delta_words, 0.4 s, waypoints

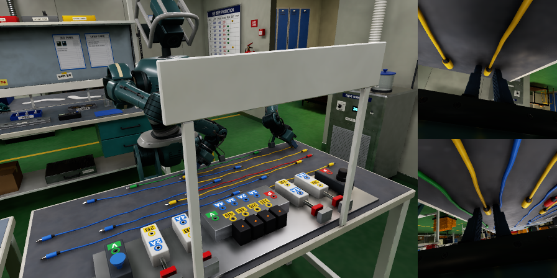R -108 514 941, -62 72 -33, 47 0 -88, 21. L 390 514 1197, 62 72 32, -45 -1 89, 21. Base. Camera 530, -2 36 93, 100 4 0

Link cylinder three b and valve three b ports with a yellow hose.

R down 4 tipaway 0 close 21 L down 6 tipaway 0 close 21 B500500500
